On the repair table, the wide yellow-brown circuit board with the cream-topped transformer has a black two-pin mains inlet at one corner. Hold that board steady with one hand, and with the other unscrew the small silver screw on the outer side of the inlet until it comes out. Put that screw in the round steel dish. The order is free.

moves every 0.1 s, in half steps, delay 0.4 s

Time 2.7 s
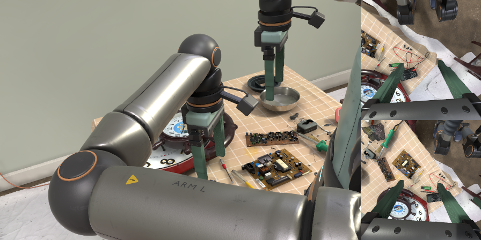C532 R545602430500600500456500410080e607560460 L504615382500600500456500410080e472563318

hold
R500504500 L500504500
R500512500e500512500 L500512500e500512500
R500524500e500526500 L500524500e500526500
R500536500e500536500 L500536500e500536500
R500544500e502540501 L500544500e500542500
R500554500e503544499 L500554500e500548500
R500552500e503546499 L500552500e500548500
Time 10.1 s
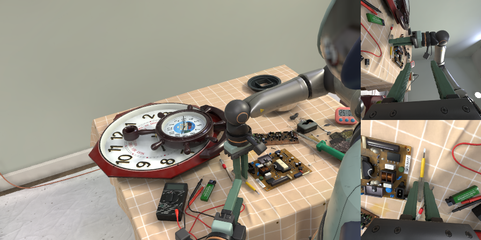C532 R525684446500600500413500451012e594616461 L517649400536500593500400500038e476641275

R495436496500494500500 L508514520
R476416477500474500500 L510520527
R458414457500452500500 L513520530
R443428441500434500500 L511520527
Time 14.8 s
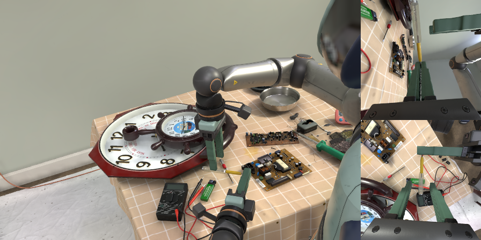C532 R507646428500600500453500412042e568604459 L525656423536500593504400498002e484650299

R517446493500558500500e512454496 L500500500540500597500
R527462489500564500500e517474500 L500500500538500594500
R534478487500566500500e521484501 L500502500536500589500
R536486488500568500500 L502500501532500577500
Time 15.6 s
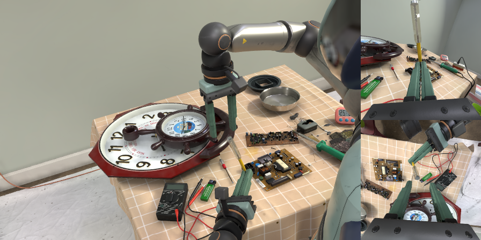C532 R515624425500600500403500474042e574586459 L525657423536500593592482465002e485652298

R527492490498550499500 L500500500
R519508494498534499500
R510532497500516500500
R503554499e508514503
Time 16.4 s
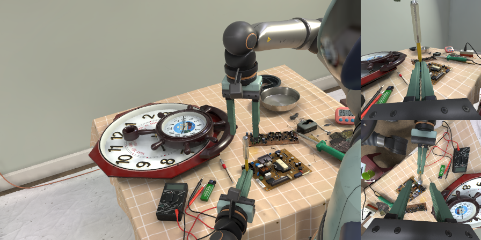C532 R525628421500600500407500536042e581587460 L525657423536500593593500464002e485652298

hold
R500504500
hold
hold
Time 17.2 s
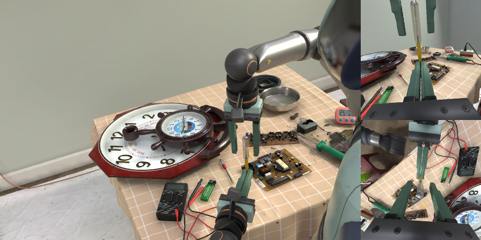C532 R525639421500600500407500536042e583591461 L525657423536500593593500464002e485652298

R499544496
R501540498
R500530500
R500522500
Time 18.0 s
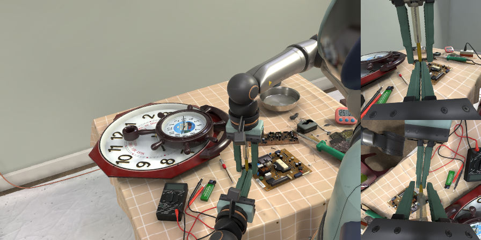C532 R525654420500600500407500536028e582596462 L525657423536500593593500464002e485652298

hold
hold
hold
hold
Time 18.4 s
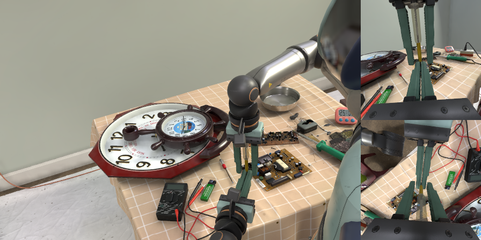C532 R525654420500600500407500536023e583597462 L525657423536501593593500464002e485652298

R502502501
R502500501
hold
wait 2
L498498499500500500526
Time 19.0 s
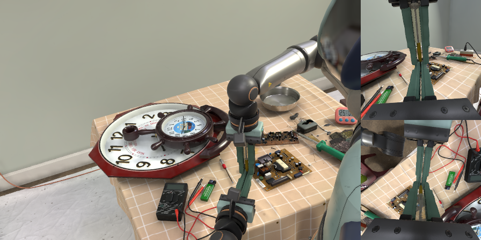C532 R525654420500600500407500536012e583597462 L526657423536500593593500464002e485651299

hold
hold
L500502500
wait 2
L498500495
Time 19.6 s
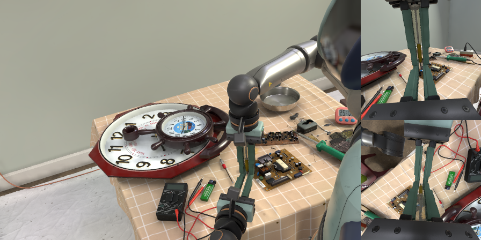C532 R525654420500600500407500536012e583597462 L525656423536500593593500464017e485651299

L495500490
L493500483
L492500480
R500502506502516501500 L491502478
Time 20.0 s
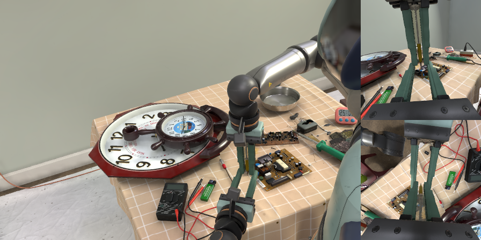C532 R525654420500600500407500536012e583597462 L525656423536500593593500464028e485651298

R500504513502542501500e510496501 L492504474498500499500
R501508522500568500500e516498502 L497508480493498502500
R501510528500590500500e517498500 L506512496488496504500
R501512532500602500500 L516518510485496507500
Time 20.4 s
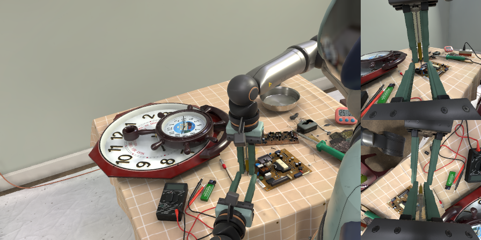C532 R525654421500600500408500540012e583597462 L524657419536501593593500464028e484651294

R501510532500606500500 L519520518483494507500
R503512533500608500500 L522518523480494508500
R502514535502610501500 L521520525478494507500
R502512535502610501500 L521522525480494508500
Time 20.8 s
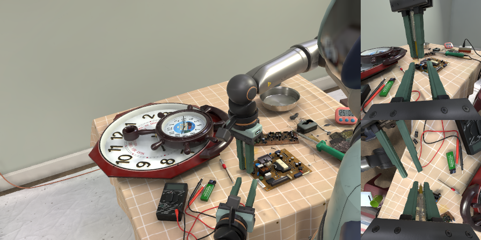C532 R525656426500600500449500586012e587597462 L525659417533509594594500466028e480647294

R501510532500610500500 L522522523481494506500e502466554
R500512534500610500500 L522520523481494506500
R500514534501608498500 L520520522481494506500
R500512534501608498500e509502499 L518522521481494506500
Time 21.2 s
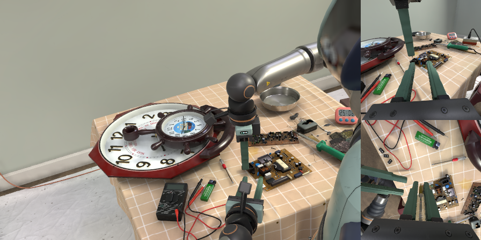C532 R526659434500600500528500596012e591599462 L529663422528524593596500471028e477638306

R503512533502608501500e511496498 L519518519481496506500
R503512533502608501500 L517516519483496505500
R500512534502610501500 L515514516484496503500
R500512534500608500500 L514514515486496503500
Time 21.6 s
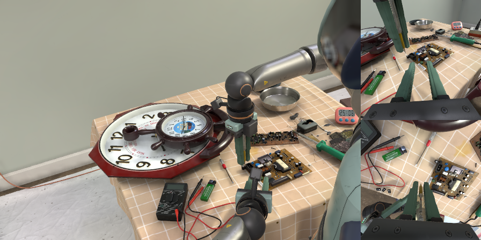C532 R526662441500600499589500545012e594599462 L534668427523538590597500475028e478630318

R503512533500608500500 L512512513488496504500
R503514533501606498500 L510510512489496502500
R500512530501598498500 L509508510490498503500
R500520523502576501500 L510508508493498502500
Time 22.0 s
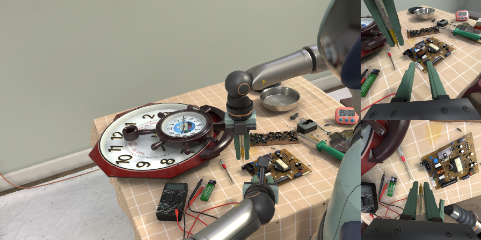C532 R526664449500600500594500466012e596600462 L537671431519549585598500478028e482623327

R502534513502548501500 L508506507493498502500
R502532507500522500500 L504504506
R499516502500508500500
hold
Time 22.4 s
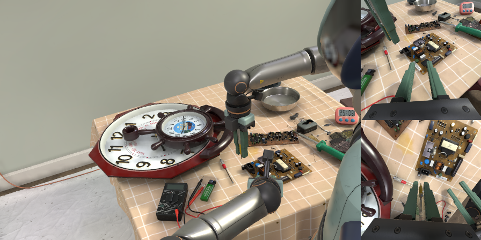C532 R527668455500600500548500413012e597601462 L540673434516555582598500480028e485619333

hold
hold
R500502500 L500510500498500499472
R502506501e500494500 L500518500e502502501
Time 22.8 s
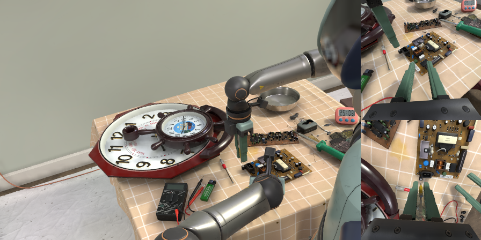C532 R527672456500600500539500408012e597602462 L540674434516557581598500481028e486617335

R501510503 L500526500500500500500e505524498
R501510503499502502500 L500530500
R502510501 L498526499
R502508501500502500500 L500520500
R501508503 L500518500
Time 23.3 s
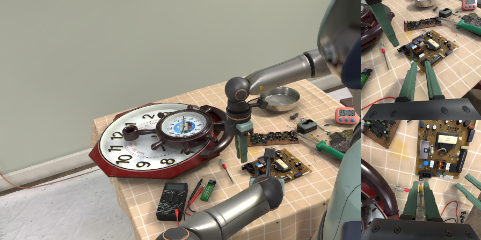C532 R527673456500600500539500408012e597602462 L540676434516558580598500481010e487620335

R501506503 L502516501
R500508500
R500508500
R500506500
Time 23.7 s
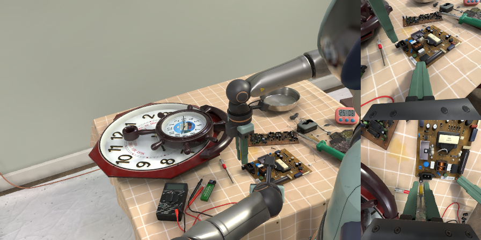C532 R527675457500600500538500407012e597602462 L540681434516557581598500481000e488624334

hold
hold
R501500503
R503498503
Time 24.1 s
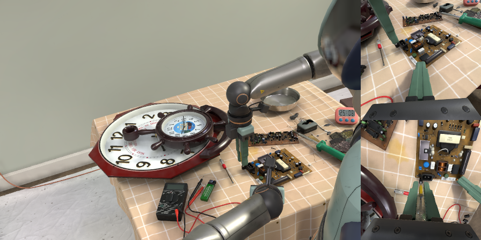C532 R528676457500600500538500407012e597603462 L540681434516556581598500481000e488624334

R501500503
R500502500
R501504498
R502504494
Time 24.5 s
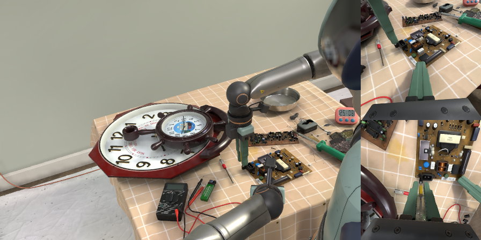C532 R528676457500600500538500407012e597603462 L541681434516556581598500480000e488625334

R501506496500494500500
R500508500498482499500
R500510500496442499500
R499510502498402499500
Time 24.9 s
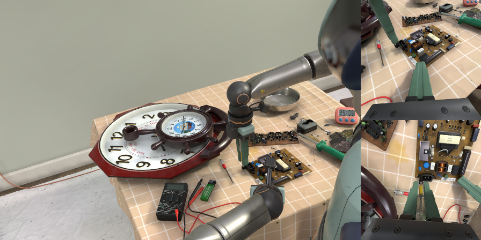C532 R528676457500600501538501407012e598603462 L541681434516556581598500480000e488625334

R499510502500382500500
R499510502500378500500e495496502
R499510502500376500500
R499510502500376500500
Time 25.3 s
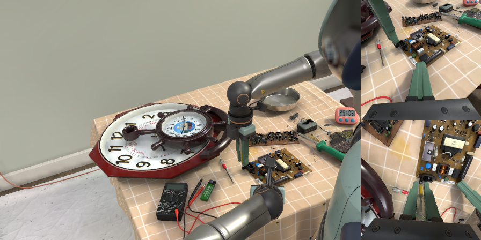C532 R528676457500600500563500422012e597603462 L541681434516556581598500480000e488625334

R499510502500378500500
R497510501500376500500
R498510499500376500500
R498510499500376500500e497498501
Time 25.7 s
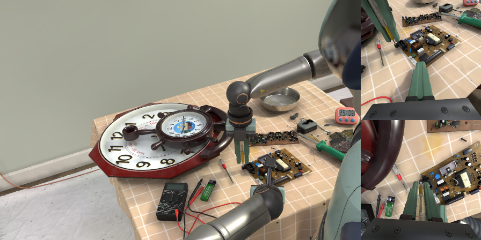C532 R528676457500600500600500500012e597602462 L541681434516556581598500480000e488625334

R498510499498376499500e497494503
R498510499498376499500e497496501
R498510499497376501500
R501510498499376502500
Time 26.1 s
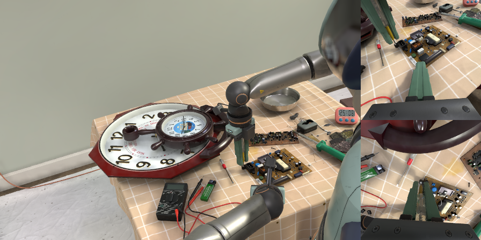C532 R527676457500600500563500578012e596603462 L541681435516556581598500480000e488625334

R501510498499376502500
R501510498498384499500
R501510498498426499500
hold
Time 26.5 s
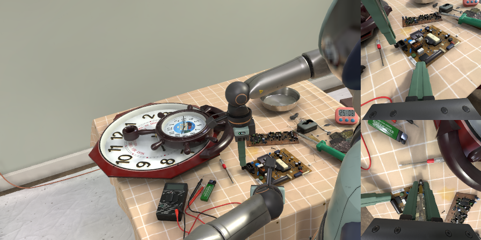C532 R527676457500600500479500598012e596602462 L541681435516556581598500480000e488625334

hold
hold
R500498500500502500500
R498490499500516500500
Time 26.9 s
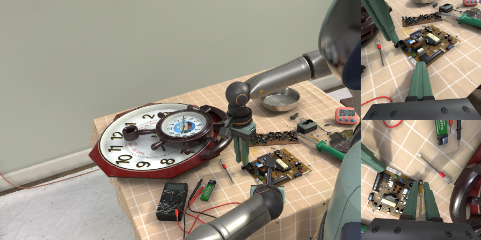C532 R527676456500600500424500565012e597603462 L541681435516556581598500480000e488625334

R498488499498556499500
R497494501500596500500e497494501
R497500503500614500500
R499502502500620500500
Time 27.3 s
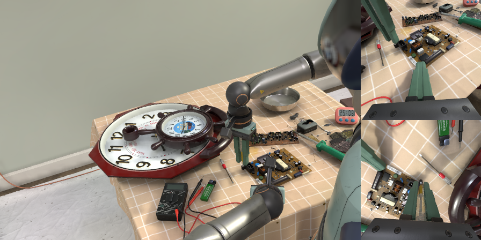C532 R527675456500600501427499568012e597602462 L541681435516556581598500480000e488625334

R501502503500620500500
R501502503500620500500e499498502
R499502502500620500500
R499500502501618498500
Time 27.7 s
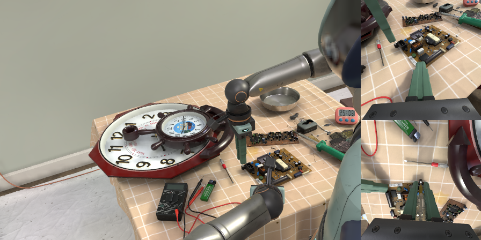C532 R527674457500600500498500600012e596602462 L540681435516556581598500480000e488624334

R501500503501618498500
R502502501500620500500
R502502501502618501500e504496501
R502502501501620498500
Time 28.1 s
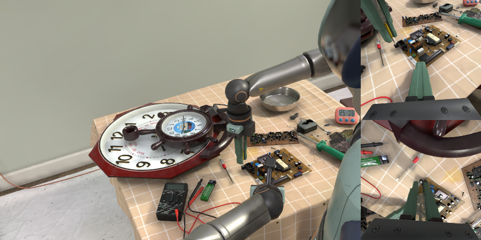C532 R527674457500600500577500564012e596602462 L540681435516556581598500480000e488624334

R500504500500620500500
R500506500500612500500
R498504499500570500500
R498502499500526500500
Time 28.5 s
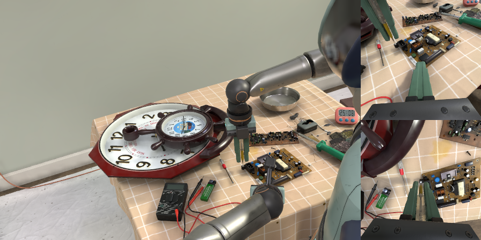C532 R527674457500600500598500481012e597602462 L540681435516556581598500481000e488624334

hold
hold
R502504501
R504508501
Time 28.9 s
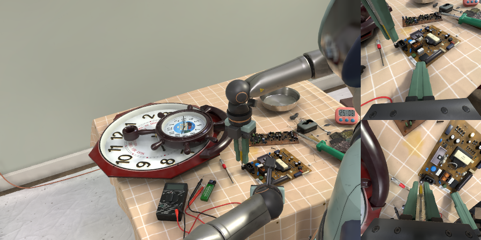C532 R527675457500600500574500433012e597603462 L540681435516556581598500480000e488624334

R506506500
R507504498500498500500
R503506499499494497500
R499508502499482497500
R499508502499442497500
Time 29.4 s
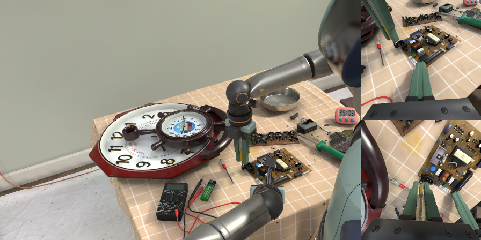C532 R528676457499600500574500433012e598603462 L540681435516556581598500481000e488624334

R499508502500402500500e496494501 Le502500505
R499506502500380500500
R499506502500378500500
R499506502500378500500
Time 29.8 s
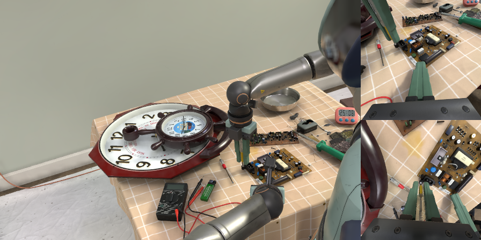C532 R528676457500600500581500441012e597603462 L540681435516556581598500481000e488624334

R499506502500374500500
R500508500498376499500
R500508500500378500500e495498502
R500506500500376500500e496496501
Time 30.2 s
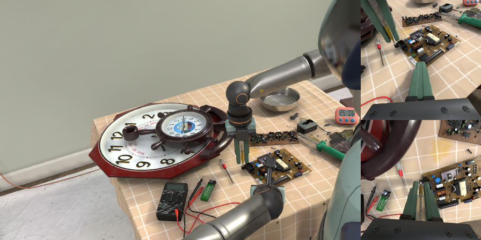C532 R527676457500600500598500522012e597602462 L540681435516556581598500480000e488624334

R500506500500376500500
R500506500500376500500
R500506500500376500500
R502506501500376500500
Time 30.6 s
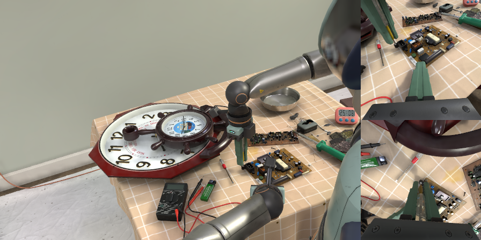C532 R527676457500600500544500590012e596602462 L540681435516556581598500480000e488624334

R502506501500382500500e497498501
R502506501500426500500
R502506501501472498500
hold
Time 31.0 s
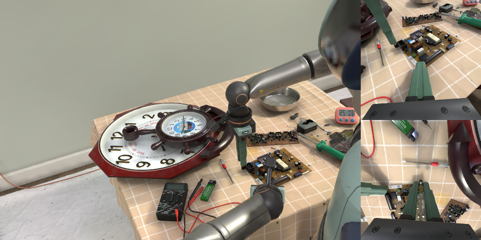C532 R527676457500600500457500590012e597603462 L541681435516556581598500480000e488624334

hold
hold
R501498503498504499500
R499490502498516499500
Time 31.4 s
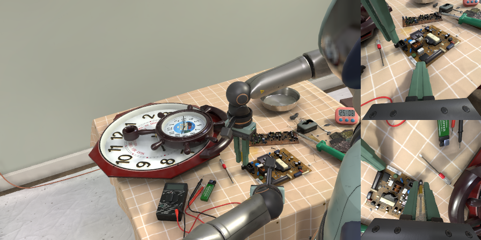C532 R527676456500600501423499564012e596602462 L540681435516556581598500480000e488624334

R499490502500556500500
R499496502503596499500
R499500502501614498500
R497500501500620500500e499496502
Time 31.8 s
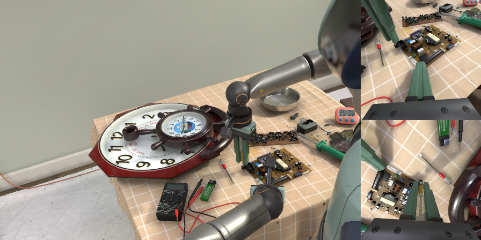C532 R527675457500600500427500568012e597602462 L541681435516556581598500480000e488624334

R499502502500620500500
R501502503502620501500
R501502503502618501500 L499514497
R501500503500618500500
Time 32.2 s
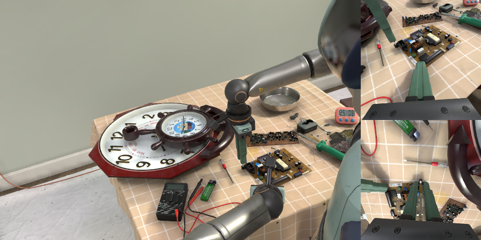C532 R527674457500600500497500600012e596602462 L540681435516556581598500481000e488624334

R502500501500622500500e499496502
R502500501500622500500
R500502500500620500500
R502502501500620500500
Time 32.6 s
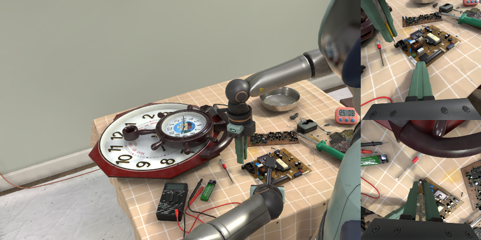C532 R527674457500600500576500565012e597602462 L540681435516556581598500480000e488624334

R500504500501620498500
R498506499500612500500e497498503
R500508500500570500500
R502506501500526500500
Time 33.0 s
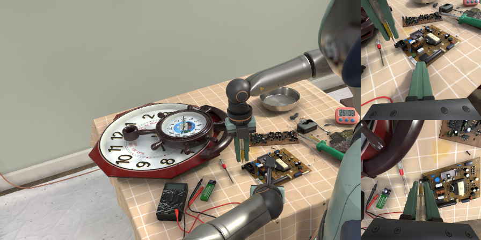C532 R528674457500600500598500481012e597602462 L540681435516556581598500480000e488624334

R504506499
R505504498
R503506499500494500500
R500508500498480499500
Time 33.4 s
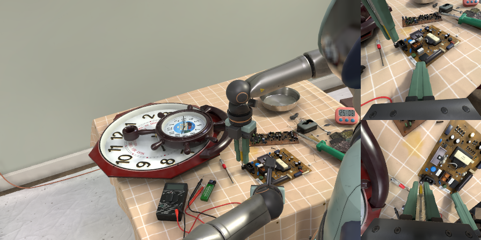C532 R528676457500600500574500433012e597602462 L541681435516556581598500480000e488624334

R499508502499442497500
R497506501499402497500
R497506501500380500500
R498506499499376502500
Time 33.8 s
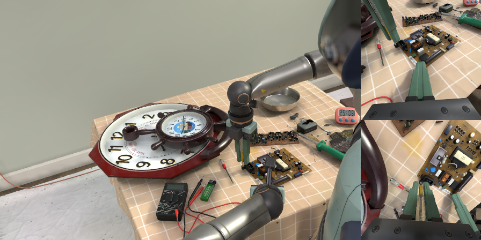C532 R528676457499600500578501437012e597602462 L540681435516556581598500480000e488624334

R498506499498376499500e499496502
R498506499498376499500
R500506500498376499500
R501506498500376500500
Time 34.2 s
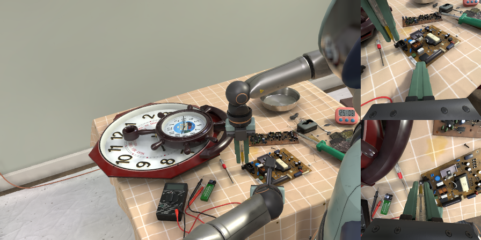C532 R527676457500600500599500510012e597603462 L540681435516556581598500480000e488624334

R501506498500376500500e499498502
R501506498498376499500
R503506499498376499500
R503506499498378499500
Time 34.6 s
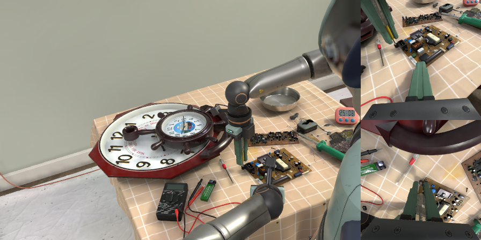C532 R527676457500600501554500584012e596603462 L540681435516556581598500480000e488624334

R503506499500376500500
R502506501500384500500e499496502
R502506501501426498500
R502506501501470498500
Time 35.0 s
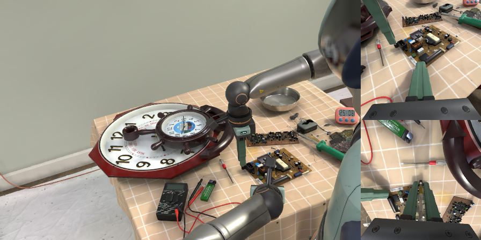C532 R527676457500600500467500595012e596602462 L540681435516556581598500480000e488624334

hold
hold
R501498503500504500500
R501490503500516500500
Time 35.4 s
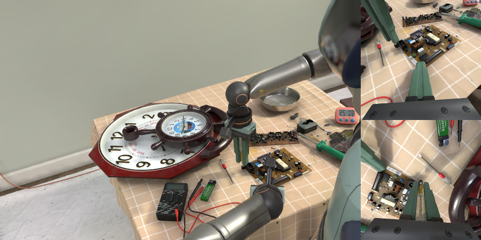C532 R527676456500600500423500564012e596602462 L540681435516556581598500480000e488624334

R499488502500556500500
R499496502500596500500
R499502502500614500500
R499502504500620500500e496496501 Le501500503
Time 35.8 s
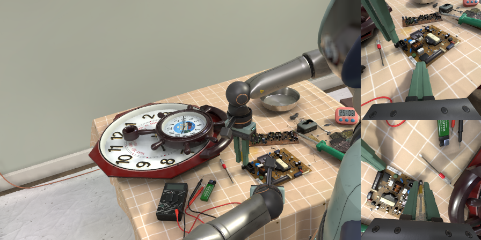C532 R527675457500600500427499568012e597602462 L541681435516556581598500480000e488624334

R499502502500620500500
R499500502500620500500
R501500503500618500500
R501500503500618500500
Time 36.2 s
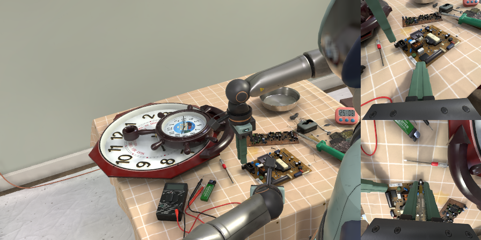C532 R527675457500600500498500600012e597602462 L540681435516556581598500480000e488624334

R502502501501620498500
R502502501501618498500e499496502
R502500501500618500500
R500500500500618500500
